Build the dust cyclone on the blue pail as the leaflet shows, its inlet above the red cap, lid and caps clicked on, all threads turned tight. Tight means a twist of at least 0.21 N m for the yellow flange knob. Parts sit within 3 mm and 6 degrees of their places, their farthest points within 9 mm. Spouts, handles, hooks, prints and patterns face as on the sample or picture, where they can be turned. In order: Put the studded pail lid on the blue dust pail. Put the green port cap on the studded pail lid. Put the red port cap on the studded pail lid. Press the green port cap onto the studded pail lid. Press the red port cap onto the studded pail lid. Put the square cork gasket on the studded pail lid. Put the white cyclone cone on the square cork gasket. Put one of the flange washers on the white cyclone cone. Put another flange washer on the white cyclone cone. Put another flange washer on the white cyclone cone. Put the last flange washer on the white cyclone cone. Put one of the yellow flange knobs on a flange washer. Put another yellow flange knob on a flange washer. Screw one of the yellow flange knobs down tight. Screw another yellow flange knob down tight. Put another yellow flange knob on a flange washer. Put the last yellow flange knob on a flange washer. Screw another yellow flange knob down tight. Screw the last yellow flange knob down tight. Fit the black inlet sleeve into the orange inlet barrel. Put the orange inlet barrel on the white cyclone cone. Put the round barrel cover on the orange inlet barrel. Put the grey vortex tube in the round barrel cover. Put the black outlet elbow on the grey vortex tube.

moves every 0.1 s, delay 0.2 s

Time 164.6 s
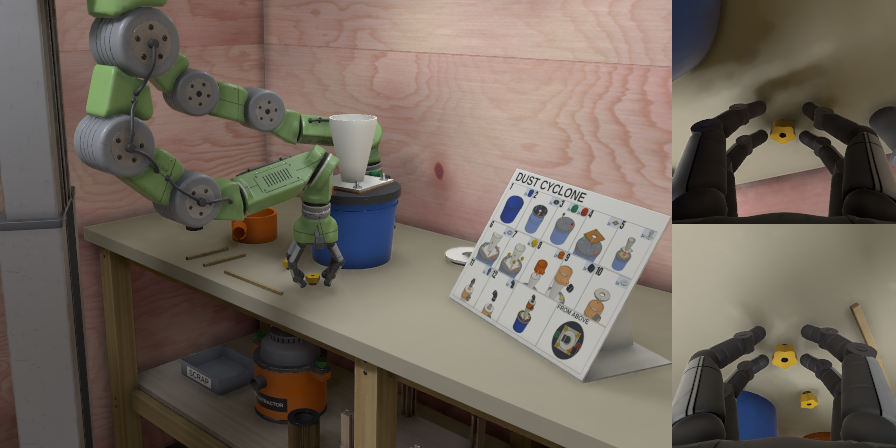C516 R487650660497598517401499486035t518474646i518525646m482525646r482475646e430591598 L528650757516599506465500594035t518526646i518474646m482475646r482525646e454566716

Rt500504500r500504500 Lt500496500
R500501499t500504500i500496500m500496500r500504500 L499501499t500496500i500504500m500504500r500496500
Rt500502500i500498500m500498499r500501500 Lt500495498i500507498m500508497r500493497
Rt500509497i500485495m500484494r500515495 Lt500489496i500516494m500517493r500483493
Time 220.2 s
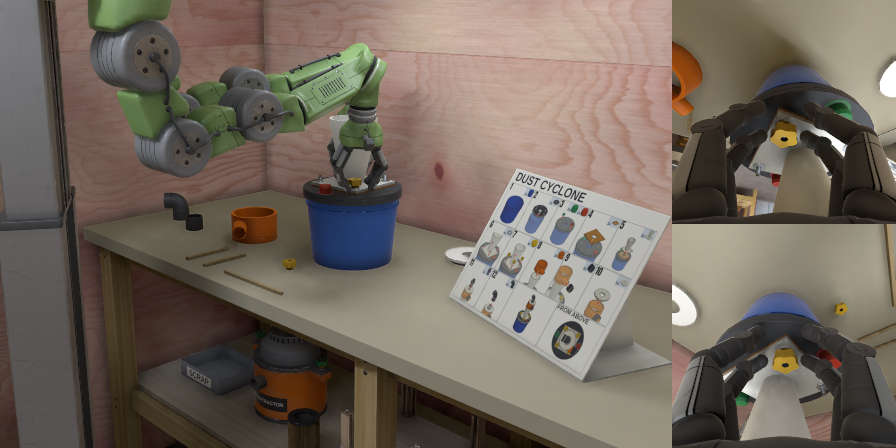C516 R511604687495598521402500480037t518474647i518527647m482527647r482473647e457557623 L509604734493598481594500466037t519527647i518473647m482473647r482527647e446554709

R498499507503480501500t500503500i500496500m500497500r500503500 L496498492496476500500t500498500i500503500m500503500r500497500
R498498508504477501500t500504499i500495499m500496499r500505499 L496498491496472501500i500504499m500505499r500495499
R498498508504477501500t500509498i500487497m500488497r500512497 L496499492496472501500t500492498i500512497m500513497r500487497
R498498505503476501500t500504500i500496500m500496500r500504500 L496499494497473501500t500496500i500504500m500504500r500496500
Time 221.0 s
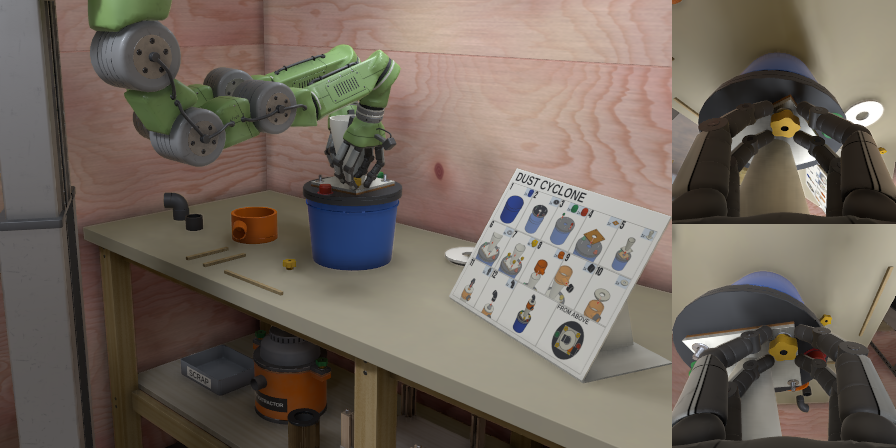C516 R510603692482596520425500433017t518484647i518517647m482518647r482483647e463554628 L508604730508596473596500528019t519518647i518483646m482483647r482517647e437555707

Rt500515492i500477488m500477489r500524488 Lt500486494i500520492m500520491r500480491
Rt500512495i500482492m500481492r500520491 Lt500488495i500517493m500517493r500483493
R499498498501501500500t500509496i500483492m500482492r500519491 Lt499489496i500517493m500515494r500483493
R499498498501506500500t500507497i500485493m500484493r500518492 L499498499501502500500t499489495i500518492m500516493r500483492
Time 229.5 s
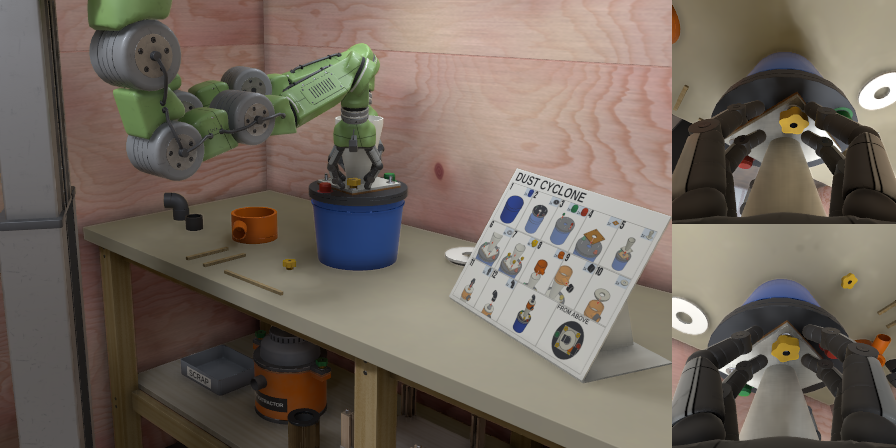C516 R509603692501596527400500503038t519472646i518526646m482526646r482474646e453558622 L513603730498596472600500495038t518527646i518473646m482473646r482527646e447554710

R499499499500492500500t500504500i500495500m500496500r500504500 L501500499500490500500t500482493i500522489m500522489r500477489
R499499499500495500500i500499500m500499500r500501500 L500500499500493500500t500490495i500518491m500513494r500483492
R499500499500498500500t500507498i500490497m500491497r500510497 Lt500489497i500518493m500511498r500485495
Rt500502500i500499500m500498500r500502500 L499501499t500493498i500513495m500506499r500492498
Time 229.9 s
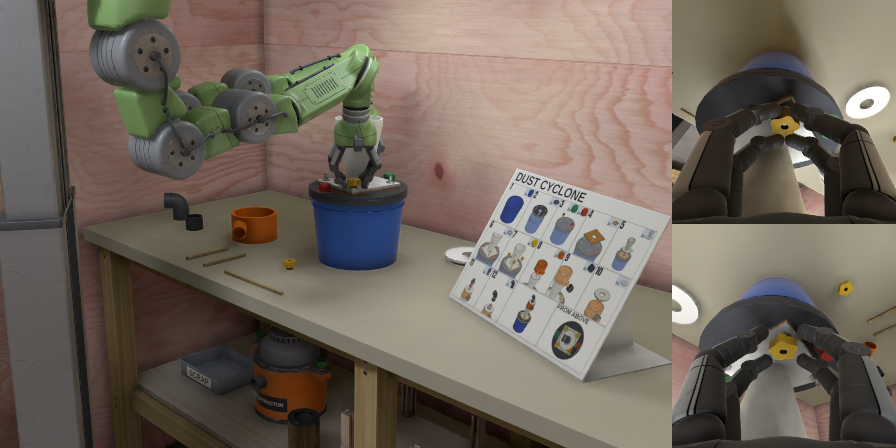C516 R508603692497596527401500490027t519478647i518521647m482521647r482479647e455558622 L515603730503596472599500512007t519512642i518489642m482495639r482507640e446555710

Rt500504499i500493498m500493498r500507498 Lt499496500i500510497m500503501r500495499
Rt500509497i500486495m500486495r500514495 Lt499489495i500521490m500512495r500485493
Rt500518492i500474487m500475487r500526487 Lt499484492i500526485m500518491r500480489
Rt500520490i500472484m500470484r500531483 Lt500481491i500530483m500521489r500476487
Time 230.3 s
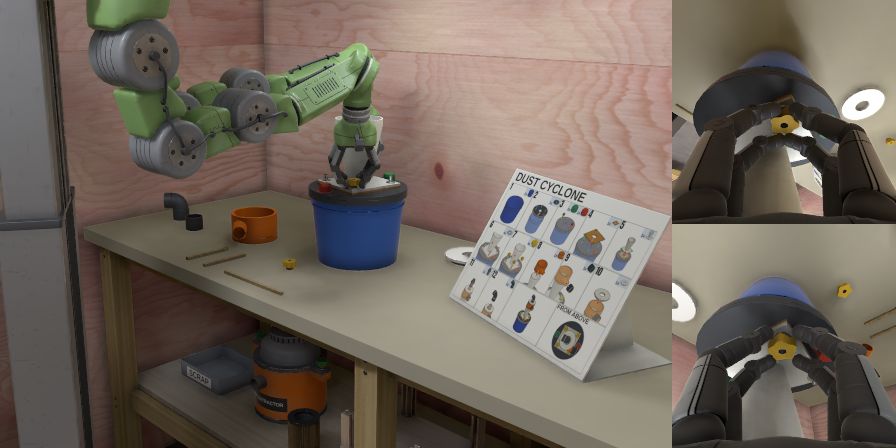C516 R508603692497596527401500489017t519482646i518515645m482516645r482484646e455558623 L515603730504596472599500513007t519512644i518489643m482495640r482507641e446555710

Rr500530483
R500499498500501500500t500515493i500476486m500474486r500532482 L499502499501502500500t499482491
R500499497500504500500t499509497i500484492m500483493r500524489 L500503499501505500500
R499500497500508500500i500483492r500524489 L500503500501508501500m500521488
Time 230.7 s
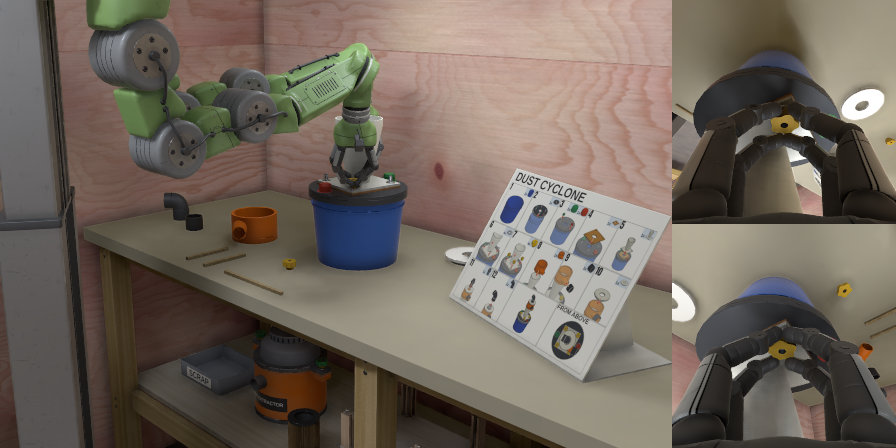C516 R508603692497596528401500489000t519492642i518506642m482508642r482486644e455558623 L515603730504596472599500513004t519510644i518490643m482495641r482506641e446555710

R499500496499512500500t499511494i500480488m500479489r500527486 L500503501501511501500
R499500495499514500500t499514492i500477485m500475486r500530483 L500503502501514500500
R499501495499515500500t500515492i500476484m500473485r500531482 L499503503501516500500
R499501495499516500500m500472484 L498503503501517501500
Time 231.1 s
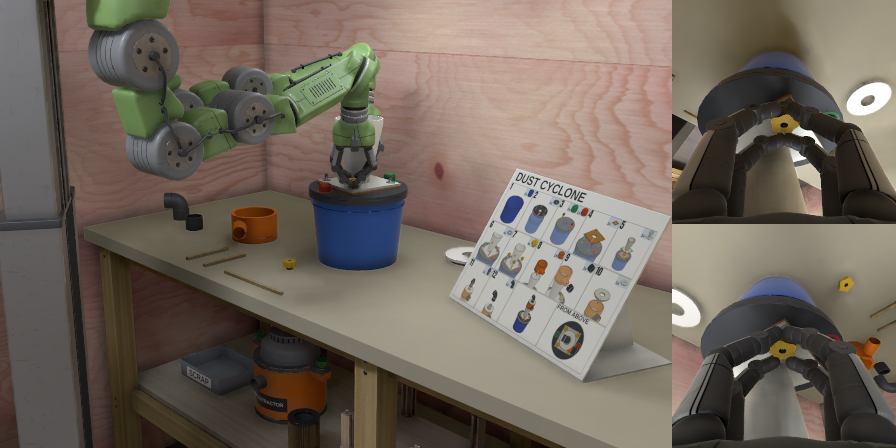C516 R508603692501596529400500502000t519492643i518505643m482509643r482488645e452559621 L516603730501596471600499500004t520509643i518489644m482496641r482506642e449554711

R500501495498517500500 L498503503501517501500
R501501496498516501500 L498502502501516500500
R501501497498514501500t499512493m500473484r500529483 L498502500501515500500
R501501498498510501500i500477485m500473485r500528484 L498502499501511500500i500531483m500516490r500472484
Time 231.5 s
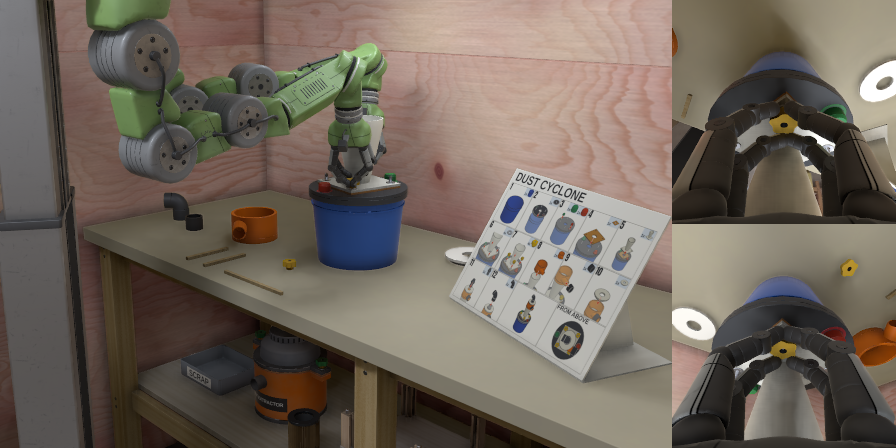C516 R508603692507595529402500522000t519494642i518505644m482510643r482489644e450560620 L516603730495596472598500481003t521507642i518487644m482499640r482508643e451552712

R501501498498506500500t499511493
hold
R501501498499502501500m500474486r500527485
Rt499511494
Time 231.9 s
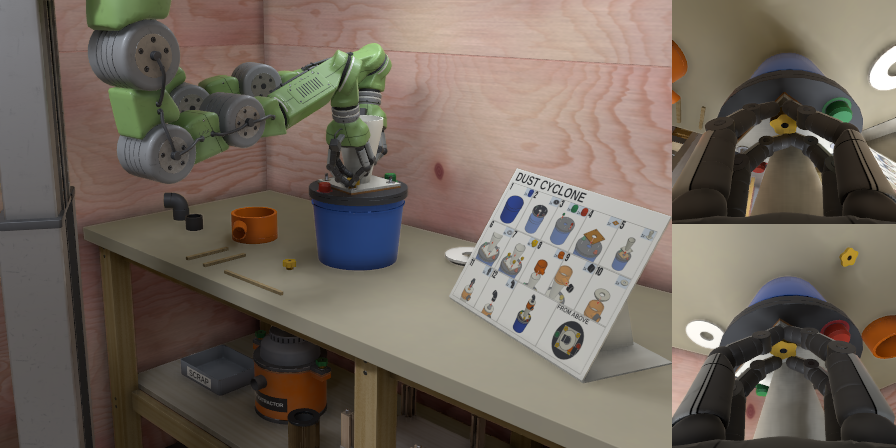C516 R508603692510596527406501534000t519494642i518506644m482510643r482490644e449559621 L516603730491596474595500468002t521505642i518488644m482502639r482510644e453552711

Lt497488493i500530483m500513491r500472483
R501501498498499501500t499508496i500482489m500478489r500522488 L498502499500499500500
R501501498498494501500t499495500i500499497m500495497r500506496 L498502499500495500500
R501501498499491500500t499481504i500517502m500514503r500487502 L498502499500493500500
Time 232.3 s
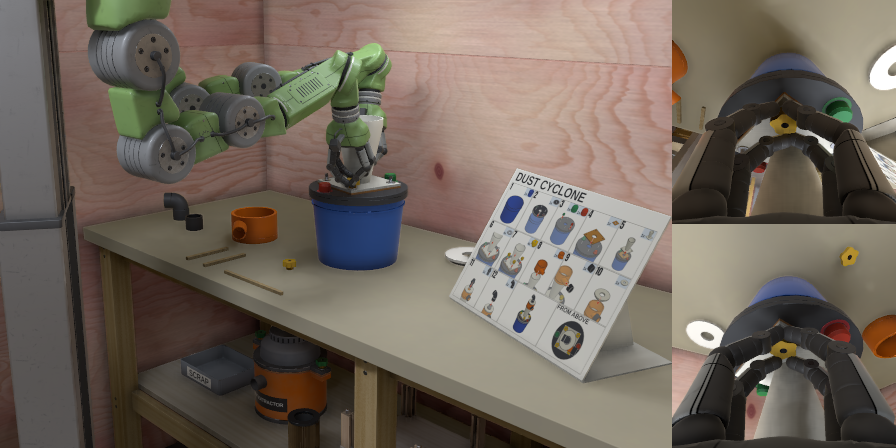C516 R508603692510596527406500533000t519494642i518506644m482510643r482490644e449559621 L516603730491596474595500468002t521505642i518488644m482502639r482511644e453552711

R501502498499491500500t499477505i500523503m500519504r500481503 L498502499500494500500i500530484r500472484
R500506498499492501500t500479504i500524503m500522504r500478503 L498502499499495500500t498491495i500525487m500509494r500477487
R499512498499494501500t500491501i500514501m500519502r500487501 L498502499499495500500t498504501i500508497m500493502r500494497
R500514499500497500500t500498500i500504500m500506500r500496500 L498502499500495500500t498518504i500489502m500476507r500513502
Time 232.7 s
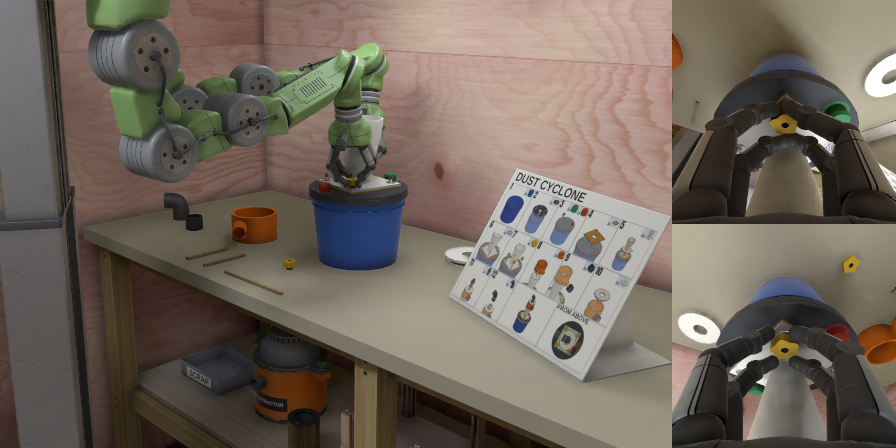C516 R508603692506596527402500521031t518475646i518522646m482521646r482478646e451559621 L516603730494596474597500477002t521506642i518488644m482501640r482510644e451552711

R499515499m500499500 L499502499500496500500t498522504i500483502m500471507r500519502
R498515499t500501500r500501501 L501502499t498523504i500481502m500466507
R499515498t500502499m500499500r500502500 L505501498500499500500t498516502i500489501m500480503r500512501
Rt500507499i500493499m500493499r500508499 L506499499t499504501m500494501r500505501
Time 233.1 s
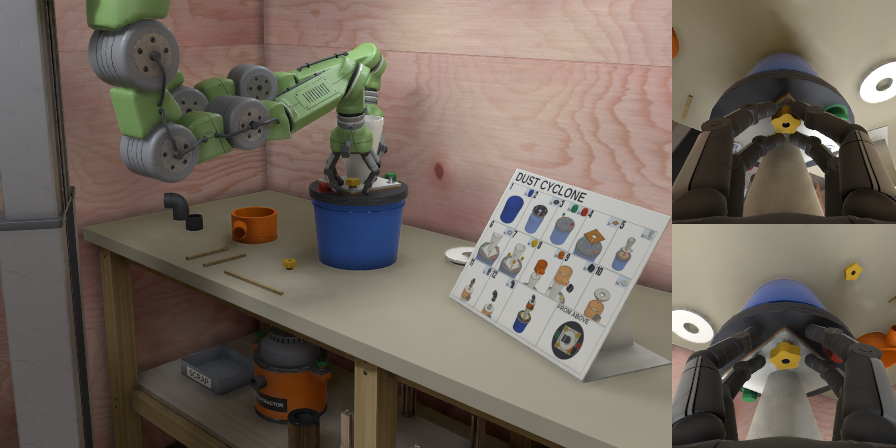C516 R508606692505596529401500517045t518469647i518530646m482531646r482470646e451561621 L515603730496596473599500484031t520524646i518477646m482480646r482522646e451553711

Rt500511497i500487497m500487497r500513497 L505499499t500498500i500501500m500501500
R498511498t500511498i500484497m500484497r500516497 L503498499i500501500
R498505498t500509498m500489498 L501498500t500497500m500502500
R496497498t501507499i500495500m500497500r500503500 L498497500
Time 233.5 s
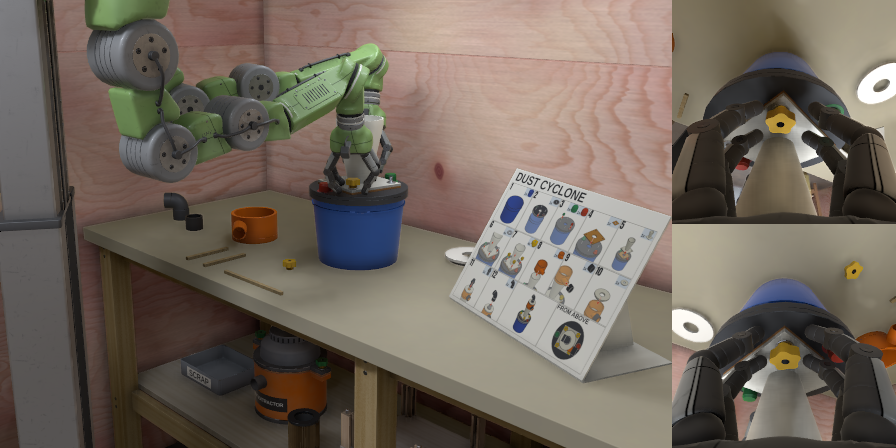C516 R509606692505596529402500517040t518473646i518529645m482526645r482475645e451561621 L517603730496596473599500485046t518532647i518470646m482469647r482529647e452553711

R497489498t501493502i500512503m500511503r500487503 L494497499m500501500
R498486498m500514504r500485504 L493498498
Rt500492502m500511503
Rm500503501r500496501
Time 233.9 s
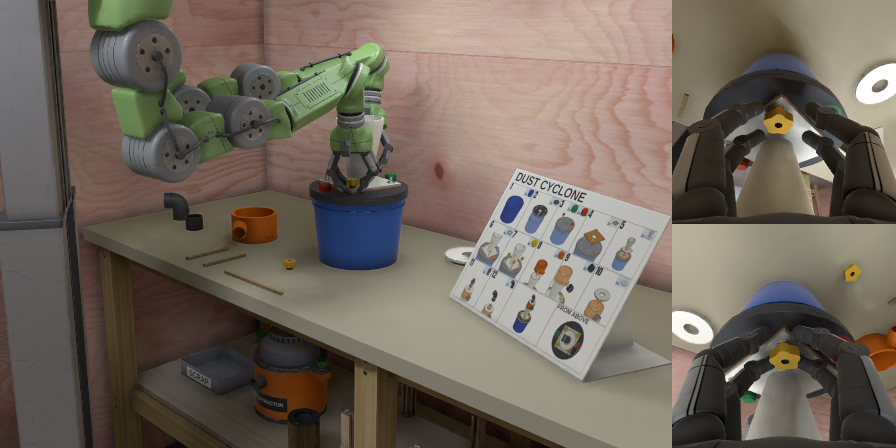C516 R509604692505596527401500517030t519476646i518522645m482524645r482478645e451559621 L517603730496596473599500485042t518529647i518471646m482471647r482530647e451552711

Rm500499500
Rm500498499
hold
R499497498 L498497500
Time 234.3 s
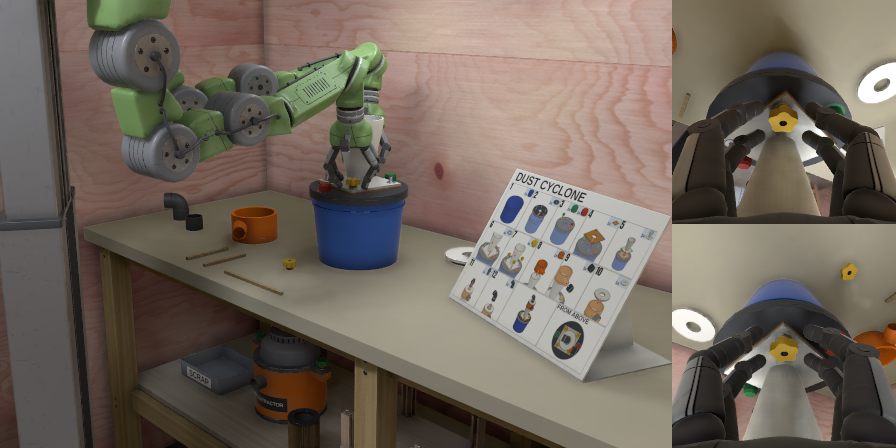C516 R508603692505596527401500517042t519471647i518529646m482530647r482471647e451559621 L516603730496596473599500485042t518529647i518471646m482471647r482530647e451552711

R498492495 L499492502
R498486491t500501500m500499500r500502499 L502486505t500498500i500501500m500502500r500499500e506493506
R500482487500503501500i500499500 L507482506500500499500t500499500m500501500r500498500e512492508
R502482481499507503500r500501500 L515481505500501498500e516489508
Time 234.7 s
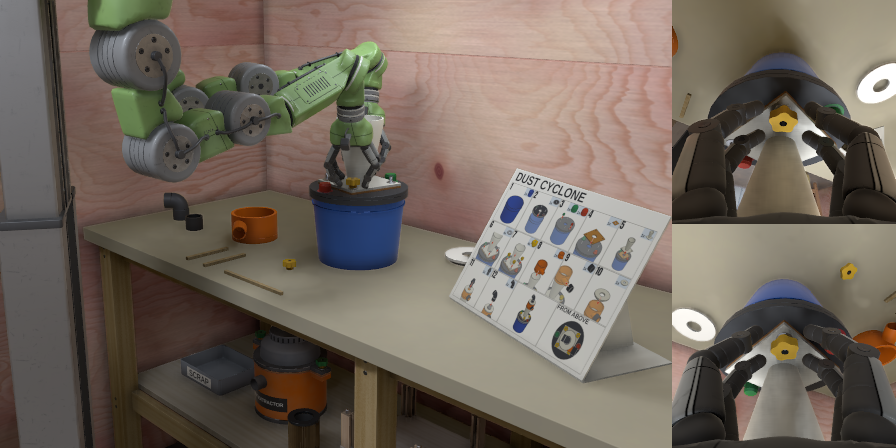C516 R508602691505596527401500517042t519471647i518529646m482529646r482471647e451558621 L516601731496596473599500485042t518529647i518471646m482471647r482530647e451551711

R507489471498515505500 L529483501500501495500r500499500e522487507
R512497461498523507500 L541485494500502493500e526488504
R514503452497529509500 L546488484500502492500
R515504446496533509500 L547491473500501491500
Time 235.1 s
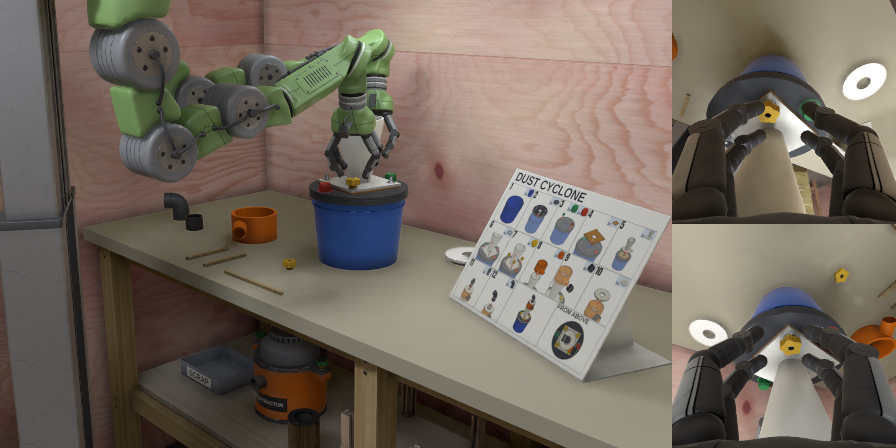C516 R510595683504597526404497529040t519472647i518528646m482528646r482472647e451554617 L524594733499596472599496484040t518528647i518472646m482472647r482528647e457546715

R514505443495535509500 L539496461500500491500
R512507441495536508500 L528501451500499492500
R510506441495537507500 L514505445500499494500
R510506442495538507500 L503508442499499496500
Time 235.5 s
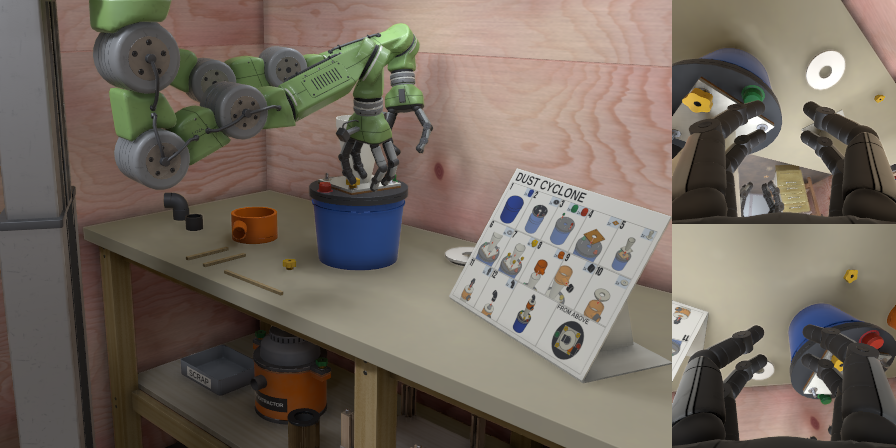C516 R516597661502598519430488570040t519472647i518528646m482528646r482472647e451553608 L544591723509595471597486482040t518528647i518472646m482472647r482528647e467543711

R509505442494538506500 L493511441499498498500
R509505443494538505500 L487512443499498499500
R508504443494539504500 L481512444499499501500
R507503442493539504500 L477513445499499502500
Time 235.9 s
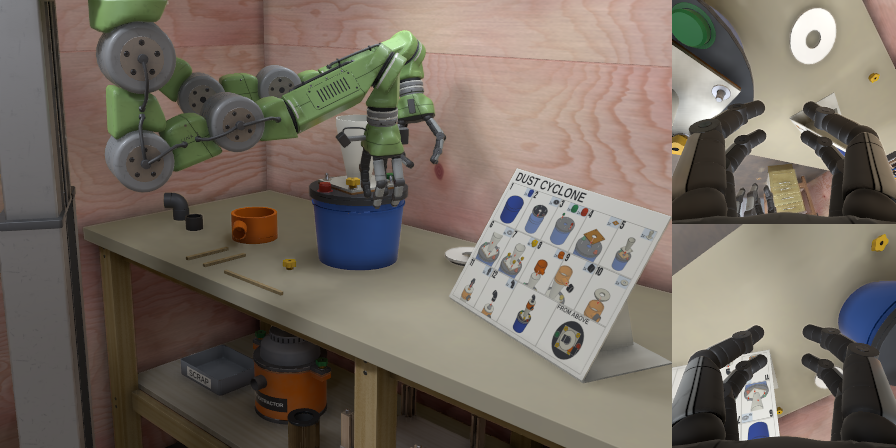C516 R521600632501599510487490599040t519472647i518528646m482528646r482472647e451558598 L546595695516595471597479485040t518528647i518472646m482472647r482528647e462557695

R505503442493539503500 L474513448499498502500
R504502442493540501500 L471514449499498503500
R503501442492541500500 L469514450499499504500
R503500442492540499500 L468513451499499505500
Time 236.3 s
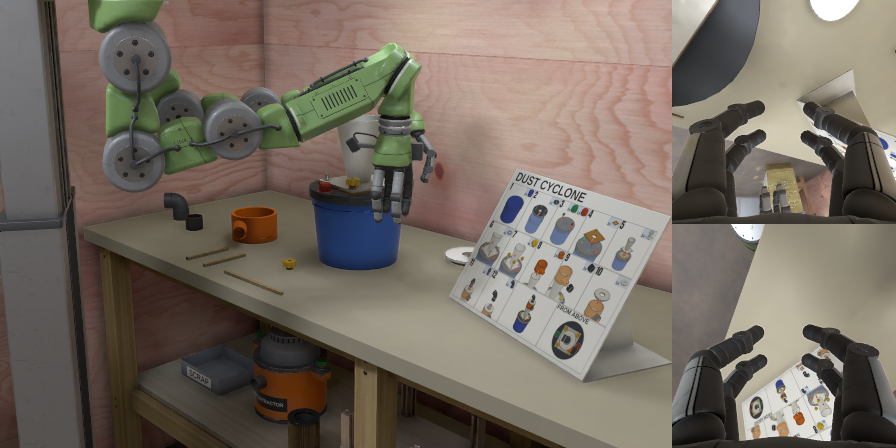C516 R524602610499600503538498592040t519472647i518528646m482528646r482472647e452560593 L538600675515595471597481487040t518528647i518472646m482472647r482528647e455565686

R502500443493540498500 L467513453500499505500
R501499443492540497500 L465514454500499505500
R500498443492540496500 L463514455500499505500
R499497443492540495500 L462513456500499505500
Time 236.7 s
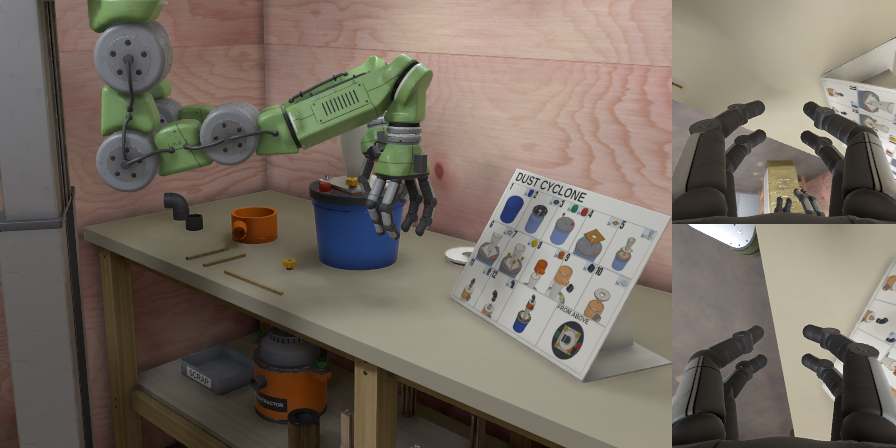C516 R526602584498600493584505553040t519472647i518528646m482528646r482472647e452560586 L524606653511595471598486489040t518528647i518472646m482472647r482528647e445572677

R497495444491540494500 L461513456500500506500
R496494444491540493500 L461513458500500506500
R496494445491540492500 L462513462500500506500
R496493445491540491500 L465511468500499506500
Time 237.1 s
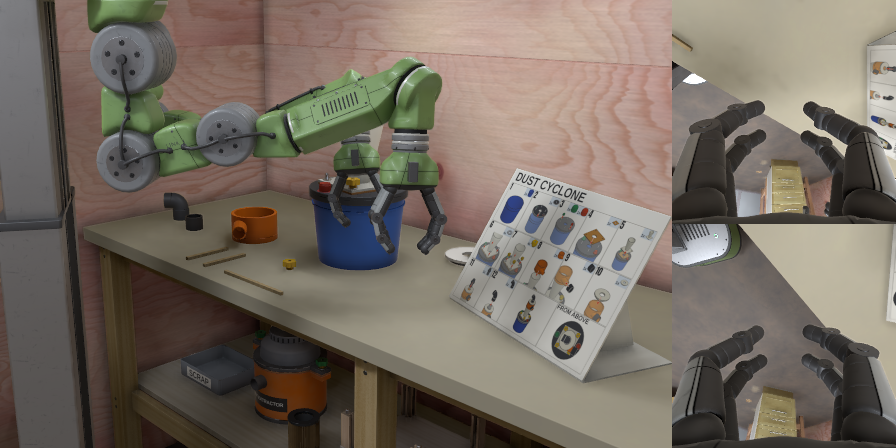C516 R525601555497598482599501487040t519472647i518528646m482528646r482472647e453559578 L506612631503596472599494491040t518528647i518472646m482472647r482528647e432577669

R494492445491539489500 L474508477500500505500
R493491445491538488500 L483504486500500503500
R492489446490538487500 L491501494
R491489447490538486500 L497500499
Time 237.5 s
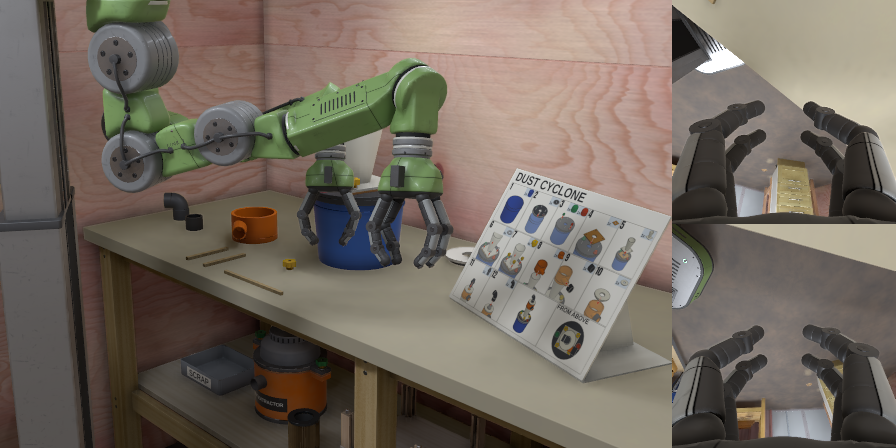C516 R523598530496596472574484434040t519472647i518528646m482528646r482472647e454557570 L493617619497596473600501491040t518528647i518472646m482472647r482528647e427578666

R490488447490538485500
R489487447490537485500
R487486447490536484500
R486485447490536482500
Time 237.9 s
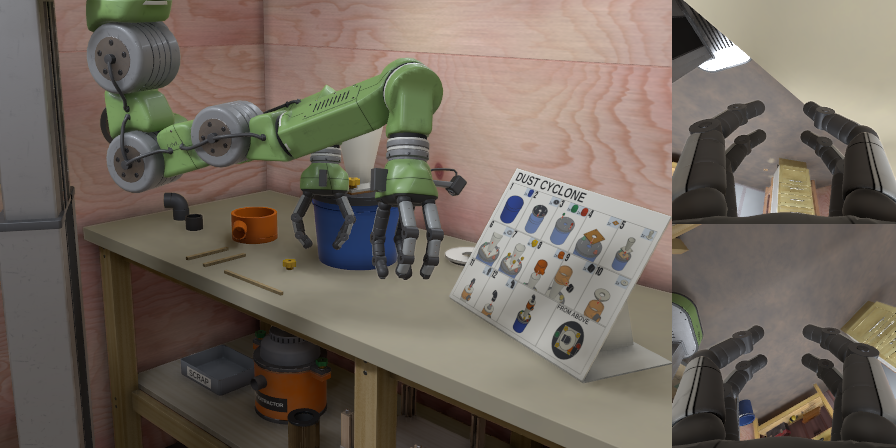C516 R519594506495592462522463409040t519472647i518528646m482528646r482472647e455556563 L492617618496596473600502492040t518528647i518472646m482472647r482528647e426578666

R485484448489535481500
R483482448489534480500
R481481448489534479500
R480480450489533478500
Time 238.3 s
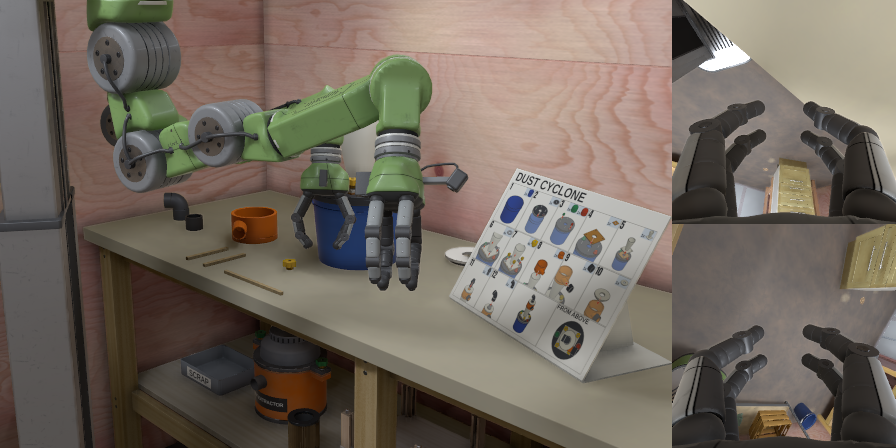C516 R512588482495587451462453420040t519472647i518528646m482528646r482472647e455555555 L492617617496596473600502492040t518528647i518472646m482472647r482528647e426578666

R479479451489532478500
R478478452489530477500
R476476454489529477500
R474475457490527477500
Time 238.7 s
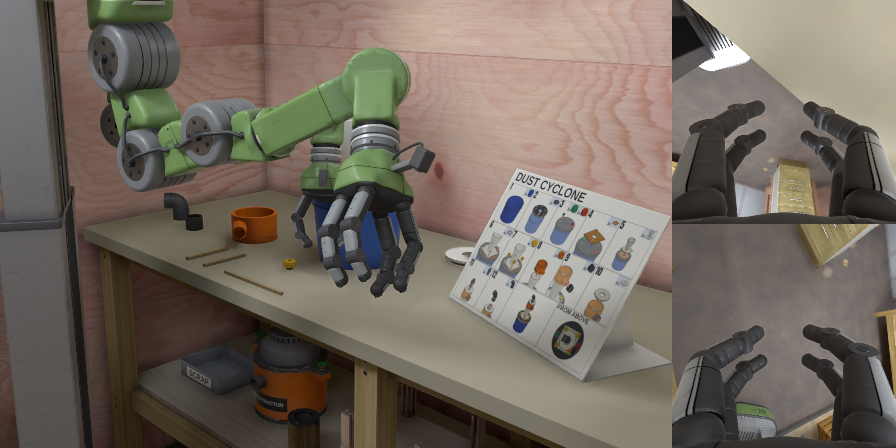C516 R505581462495582442421461452040t519472647i518528646m482528646r482472647e454553548 L492617618496596473600502492040t518528647i518472646m482472647r482528647e426578666

R475476463490523479500
R478480471492518483500
R484484480494512488500
R490489489496507493500
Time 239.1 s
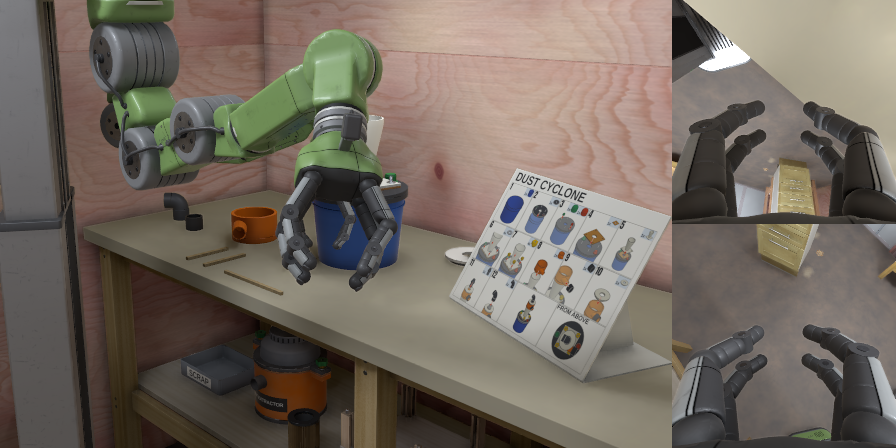C516 R494571443495574433401488493040t519472647i518528646m482528646r482472647e451551541 L492617617496596473600502492040t518528647i518472646m482472647r482528647e426578666

R495494496498503497500
R498497500499501499500
R499499501
hold
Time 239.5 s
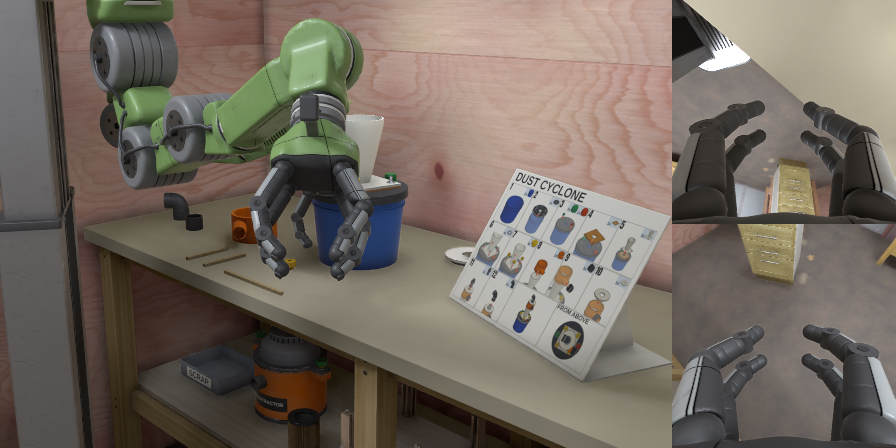C516 R489567437495571430400500507040t519472647i518528646m482528646r482472647e449550538 L492617618496596473600502492040t518528647i518472646m482472647r482528647e426578666

hold
hold
R498498502 L499499502
R498498503 L499500503
hold
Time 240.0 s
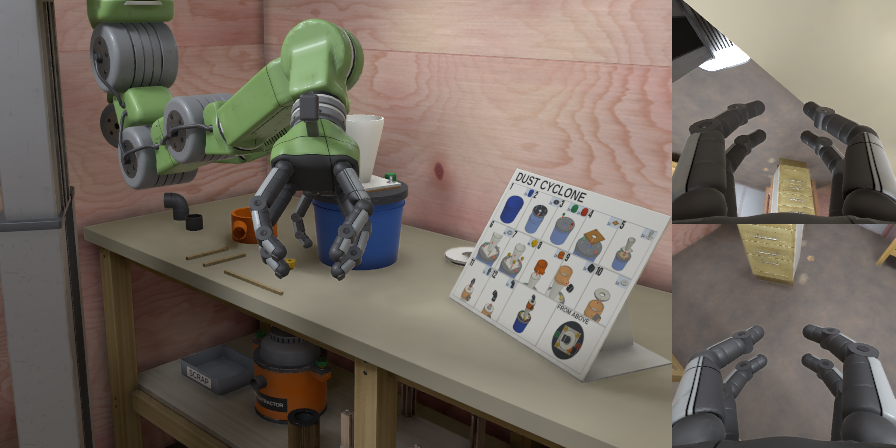C516 R489567437495571430400500507040t519472647i518528646m482528646r482472647e449551538 L492617618496596473600502492040t518528647i518472646m482472647r482528647e426578666

R499499502
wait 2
B500500501
B500498506
B499496514
